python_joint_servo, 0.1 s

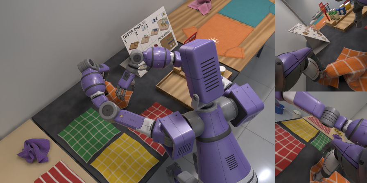R joints 137 -13 -87 52 127 -73 -51, 471 244 130, -1 1 -100, -40 91 1, 76, tips 15 1 125, 21 92 125, 4 92 125, -12 93 121. L joints 123 45 -64 52 103 -85 -61, 655 314 107, 9 4 -100, -41 91 0, 0, tips 15 -34 123, 20 -47 124, 4 -45 124, -12 -47 122. Torso joints 275. Base. Camera -398 572 1256, 58 -26 -77, -44 -90 -3
right.servo_j([2.394, -0.223, -1.515, 0.907, 2.217, -1.265, -0.888])
right.gripper.move(0.076)
right.move_thumb(0.015, 0.001, 0.125)
right.move_index(0.021, 0.092, 0.125)
right.move_middle(0.004, 0.092, 0.125)
right.move_ring(-0.012, 0.093, 0.121)
left.servo_j([2.152, 0.791, -1.122, 0.902, 1.801, -1.479, -1.068])
left.gripper.move(0.000)
left.move_thumb(0.015, -0.034, 0.123)
left.move_index(0.020, -0.047, 0.124)
left.move_middle(0.004, -0.045, 0.124)
left.move_ring(-0.012, -0.047, 0.122)
torso.move(0.275)
base.move(0.000, 0.000, 0.000)

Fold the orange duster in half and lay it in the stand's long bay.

right.servo_j([2.365, -0.261, -1.518, 0.830, 2.202, -1.274, -0.933])
right.move_thumb(0.015, 0.001, 0.124)
right.move_index(0.021, 0.093, 0.126)
left.servo_j([2.124, 0.783, -1.117, 0.885, 1.792, -1.449, -1.100])
left.move_thumb(0.017, -0.052, 0.117)
left.move_index(0.019, -0.034, 0.119)
left.move_middle(0.005, -0.041, 0.122)
left.move_ring(-0.012, -0.048, 0.122)
